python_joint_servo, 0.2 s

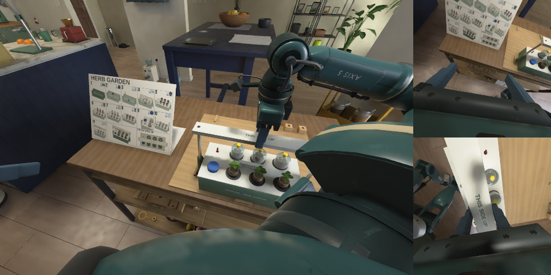R joints 84 94 -66 138 -76 102 6, 265 -346 239, -1 0 -100, 63 -78 0, 44. L joints 122 68 -105 131 -87 50 -158, 429 149 319, 50 -51 -70, -71 -71 1, 110. Torso joints 380. Base. Head -35 44. Camera 97 -48 533, 59 -42 -69, -58 -82 0
right.servo_j([1.468, 1.643, -1.160, 2.409, -1.332, 1.777, 0.109])
right.gripper.move(0.044)
left.servo_j([2.121, 1.185, -1.830, 2.282, -1.517, 0.880, -2.756])
left.gripper.move(0.110)
torso.move(0.380)
base.move(0.000, 0.000, 0.000)
head.move(-0.613, 0.760)

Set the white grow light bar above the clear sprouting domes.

right.servo_j([1.451, 1.652, -1.173, 2.416, -1.354, 1.753, 0.105])
right.gripper.move(0.030)
